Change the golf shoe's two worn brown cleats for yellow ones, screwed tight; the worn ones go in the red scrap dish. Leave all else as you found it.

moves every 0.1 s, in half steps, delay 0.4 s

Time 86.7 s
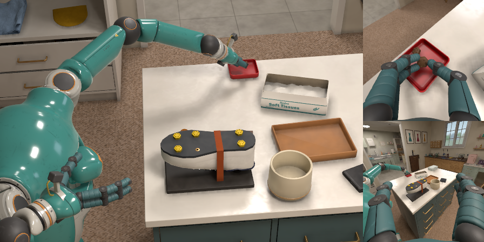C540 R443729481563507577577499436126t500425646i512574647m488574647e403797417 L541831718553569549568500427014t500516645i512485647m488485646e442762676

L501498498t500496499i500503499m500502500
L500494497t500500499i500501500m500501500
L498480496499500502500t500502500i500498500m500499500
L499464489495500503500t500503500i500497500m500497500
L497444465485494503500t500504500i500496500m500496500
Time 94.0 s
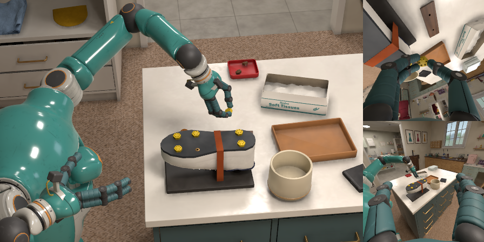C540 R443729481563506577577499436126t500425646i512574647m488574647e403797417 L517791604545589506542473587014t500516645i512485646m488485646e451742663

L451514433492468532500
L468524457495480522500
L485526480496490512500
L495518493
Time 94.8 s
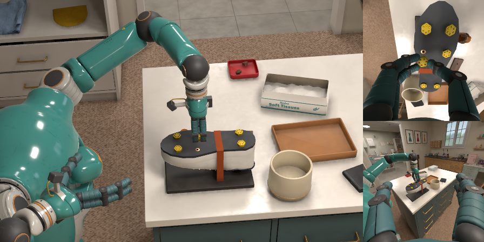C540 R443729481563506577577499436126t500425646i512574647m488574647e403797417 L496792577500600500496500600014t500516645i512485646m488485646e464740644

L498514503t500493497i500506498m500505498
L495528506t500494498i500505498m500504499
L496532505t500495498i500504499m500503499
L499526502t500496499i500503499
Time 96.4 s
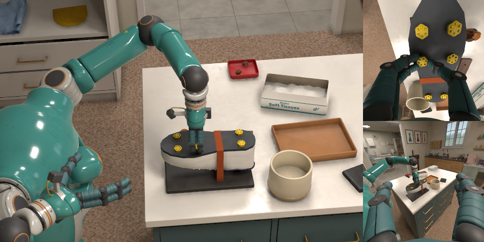C540 R443729481563506577577499436126t500425646i512574647m488574647e403797417 L495801578500600500515500599015t500516645i512484647m488484647e465744646

L501502498500610500500
L501502498501610498500
L501502498501610498500
L500502497500610500500e502506497
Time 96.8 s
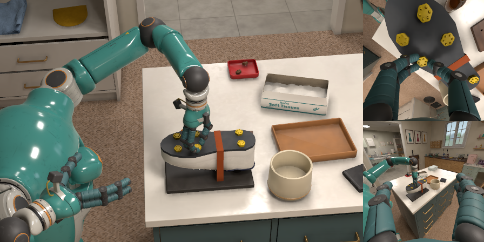C540 R443729481563506577577499436126t500425646i512574647m488574647e403797417 L496801577500600500577500564015t500516645i512484646m488484646e465746646

L500502497500610500500
L500502497500610500500
L500502497500610500500
L498502499500610500500
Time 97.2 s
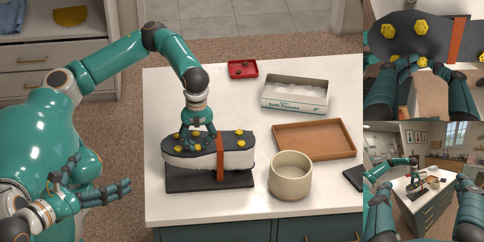C540 R443729481563506577577499436126t500425646i512574647m488574647e403797417 L496801577500600500599500486015t500516645i512484646m488484646e467749646

L498502499500610500500
L497502498500610500500
L497502500500610500500e502506501
L497502500500610500500
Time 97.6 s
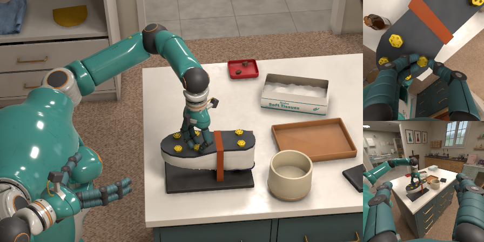C540 R443729481563507577577499436126t500425646i512574647m488574647e403797417 L495801577500600500556500417015t500516645i512484646m488484646e467751645

L497502500500610500500
L497502500500610500500
L497502500500610500500
L497502500500610500500
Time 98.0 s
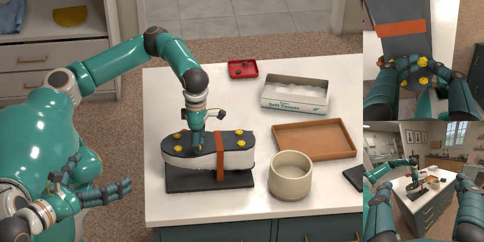C540 R443729481563507577577499436126t500425646i512574647m488574647e403797417 L495801577500600500477500403015t500516645i512484646m488484646e468754645

L499502502500610500500e499506502
L499502502500610500500
L499502502500612500500
L499502502500612500500
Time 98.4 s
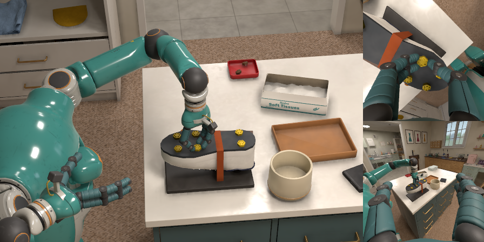C540 R443729481563506577577499436126t500425646i512574647m488574647e403797417 L495801577500600500413500451015t500516645i512484646m488484646e468756646

L500502503500610500500
L500502503500602500500
L499502502500564500500
hold
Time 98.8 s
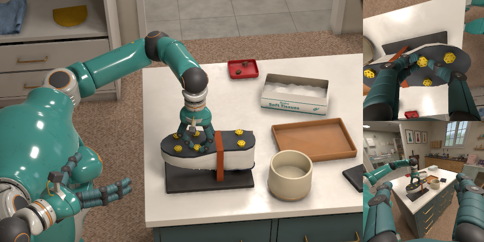C540 R443729481563507577577499436126t500425646i512574647m488574647e403797417 L495801577500600500405500531015t500516645i512484646m488484646e468758646

L499502502500504500500
hold
hold
L498500499502496501500t500499499i500503499
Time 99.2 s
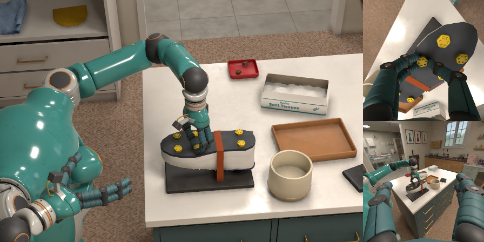C540 R443729481563506577577499436126t500425646i512574647m488574647e403797417 L495801578500600500439500579015t500516645i512484646m488484646e469760646

L498500499502488501500t500499500i500501500m500501500
L498502499500470500500t500501500i500499500m500499500
L498502499500448500500t500502500i500497500m500498500e498490503
L498500499500422500500t500504500i500496500m500497500
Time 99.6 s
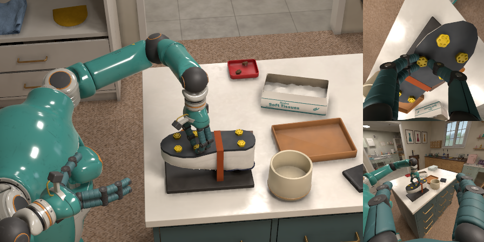C540 R443729481563506577577499436126t500425646i512574647m488574647e403797417 L495801578500600500439500579015t500516645i512484646m488484646e469760646

L498500499500402500500t500503500
L501498498500394500500m500498500
L501500498500390500500t500501500
L501500498500390500500t500501500
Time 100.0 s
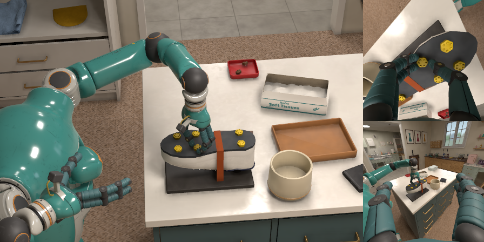C540 R443729481563507577577499436126t500425646i512574647m488574647e403797417 L495802577500600500419500558019t500518645i512482646m488482647e469759645

L501500498500392500500
L501500498500392500500e496484502
L501500498500390500500
L501498498500390500500
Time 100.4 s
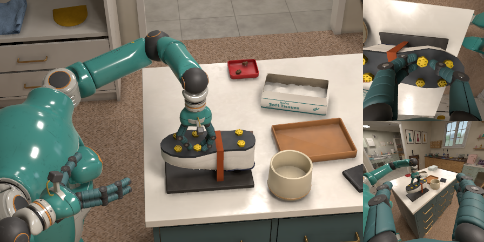C540 R443729481563506577577499436126t500425646i512574647m488574647e403797417 L495801577500600500402500482024t500521645i512480647m488480647e468758645

L501500498500392500500
L503500500500390500500
L502500501500390500500
L502500501500392500500
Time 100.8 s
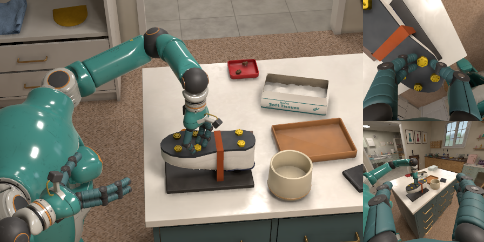C540 R443729481563506577577499436126t500425646i512574647m488574647e403797417 L495801577500600500446500416025t500521645i512480647m488480647e468755645

L502500501500392500500e497484500
L502500501500392500500
L502500501500390500500
L502498501500390500500
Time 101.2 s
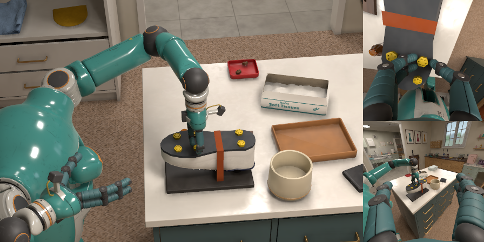C540 R443729481563506577577499436126t500425646i512574647m488574647e403797417 L495801577500600500525500403025t500521645i512480647m488480647e468753646

L502500501500392500500
L500500503500392500500
L499500502500392500500e494484501
L499500502499390502500
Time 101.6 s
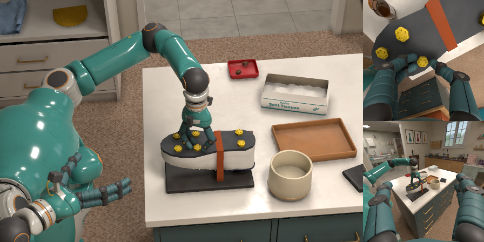C540 R443729481563506577577499436126t500425646i512574647m488574647e403797417 L496801577500600500588500453025t500521645i512480647m488480647e467751646

L499500502499390502500
L500502500500392500500
L500498500500392500500
L499498502500392500500
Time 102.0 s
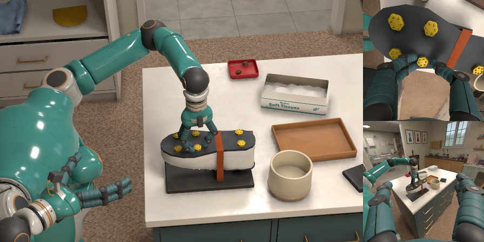C540 R443729481563506577577499436126t500425646i512574647m488574647e403797417 L496801577500600500595500532025t500521645i512480647m488480647e466748646

L499500502500398500500e494484501
L498500499500436500500
hold
L500500500
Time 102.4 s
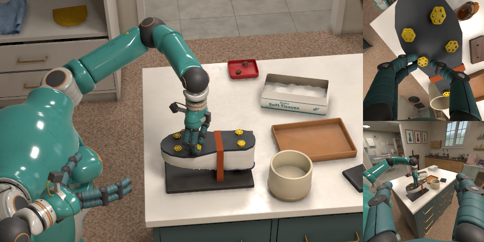C540 R443729481563506577577499436126t500425646i512574647m488574647e403797417 L495801578500600500541500591025t500521645i512480647m488480647e465746646

L502500501500500500500
Lt500496500i500504500m500504500
L499500502500502500500i500505500m500505500
L499500502500506500500t500496500m500505500
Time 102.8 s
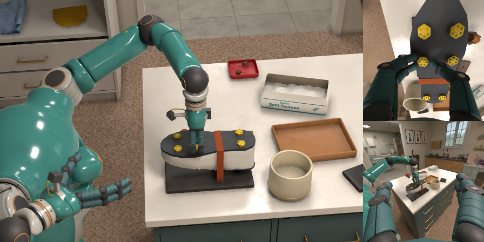C540 R443729481563506577577499436126t500425646i512574647m488574647e403797417 L495801578500600500504500600025t500521645i512480647m488480647e465744646

L500500500500510500500t500496500i500505500m500505500
L500502500500518500500t500496500i500501500m500501500
L500502500500536500500t500498499i500502499m500502499
L502502501500558500500t500494498i500505498m500505498
L501502498500582500500t500492496i500508497m500508497
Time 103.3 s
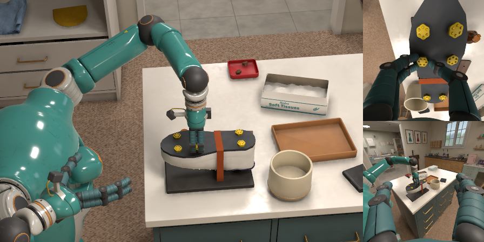C540 R443729481563506577577499436126t500425646i512574647m488574647e403797417 L495801578500600500507500600017t500518645i512483647m488483647e465744646

L501500498500598500500t500494498i500506498m500506498
L501500498500606500500t500493497i500506498m500506498
L501500498500608500500i500506498m500506498
L501500498500608500500t500492497i500507498m500507498e504506498
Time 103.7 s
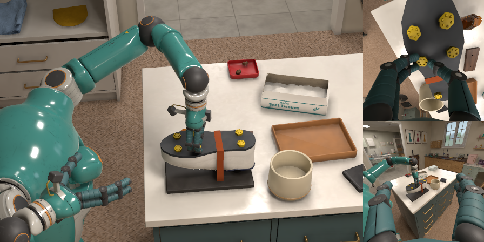C540 R443729481563506577577499436126t500425646i512574647m488574647e403797417 L495801578500600500540500592015t500516645i512484647m488484647e465745646

L501502498500610500500t500493498i500506498m500506498
L498500499500608500500t500492497i500507498
L498500499501608498500t500493498i500506498
L498502499501608498500
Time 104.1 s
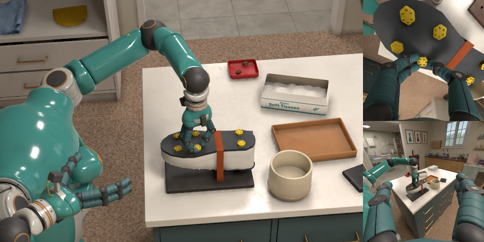C540 R443729481563506577577499436126t500425646i512574647m488574647e403797417 L496801577500600500593500536014t500516645i512484646m488485646e466748646

L498502499500608500500
L498502499500608500500t500492497e500506500
L498502499500608500500t500491497i500506498m500506498
L498502499500608500500t500490496i500507497m500507497
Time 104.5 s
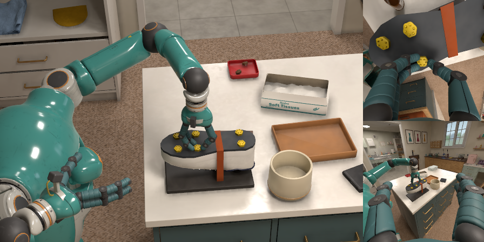C540 R443729481563506577577499436126t500425646i512574647m488574647e403797417 L496801577500600500590500457014t500516645i512485646m488485646e467750646

L497502500500608500500i500508497
L499500502500608500500
L499502502500608500500m500507498
L499502502500608500500
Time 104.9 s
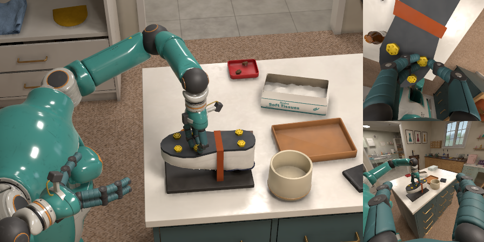C540 R443729481563506577577499436126t500425646i512574647m488574647e403797417 L495801577500600500531500405014t500516645i512485646m488485646e467752646

L499500502500610500500e502504501
L499502502500608500500
L499502502500608500500
L499502502501608498500
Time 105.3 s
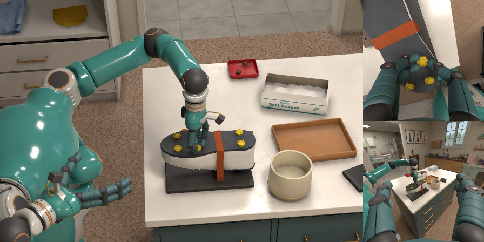C540 R443729481563506577577499436126t500425646i512574647m488574647e403797417 L495801577500600500452500412014t500516645i512485646m488485646e468755646

L499502502500608500500
L499500502500608500500
L502502501500608500500
L502502501500608500500e500504500
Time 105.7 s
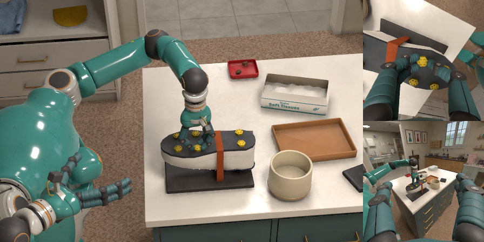C540 R443729481563506577577499436126t500425646i512574647m488574647e403797417 L495802577500600500403500475014t500516645i512485646m488485646e468757646

L500502500500600500500
L500502500500564500500
hold
hold
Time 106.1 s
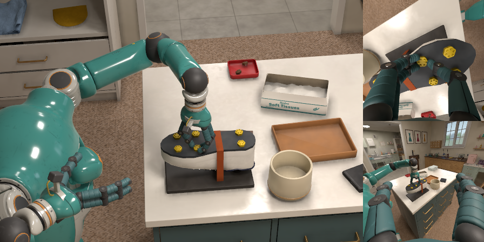C540 R443729481563506577577499436126t500425646i512574647m488574647e403797417 L495802578500600500415500553014t500516645i512485646m488485646e469759646

L498502499500500500500
Lt500493497i500506498m500506498
L498500499500496500500t500498499i500502499m500502499
L498500499500488500500t500501500i500499500m500499500
